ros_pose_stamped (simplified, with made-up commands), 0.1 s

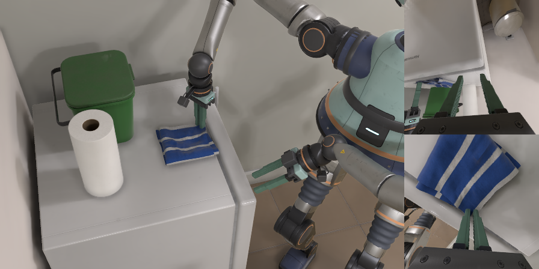R 270 -465 20, 0 1 -100, -3 -100 -1, 6. L 359 -187 45, 52 -60 -62, 75 66 0, 40. Camera 1081 198 1113, -53 -42 -74, -64 77 1
right_pose: {position: {x: 0.2702, y: -0.4649, z: 0.0204}, orientation: {x: -1.000, y: 0.017, z: -0.001, w: 0.005}}
right_gripper: {position: 0.0064}
left_pose: {position: {x: 0.3593, y: -0.1874, z: 0.0452}, orientation: {x: 0.373, y: 0.818, z: -0.182, w: 0.399}}
left_gripper: {position: 0.0400}

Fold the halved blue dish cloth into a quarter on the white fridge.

right_pose: {position: {x: 0.2700, y: -0.4649, z: 0.0182}, orientation: {x: -1.000, y: 0.018, z: 0.000, w: 0.006}}
right_gripper: {position: 0.0082}
left_pose: {position: {x: 0.3593, y: -0.1878, z: 0.0448}, orientation: {x: 0.373, y: 0.818, z: -0.182, w: 0.398}}
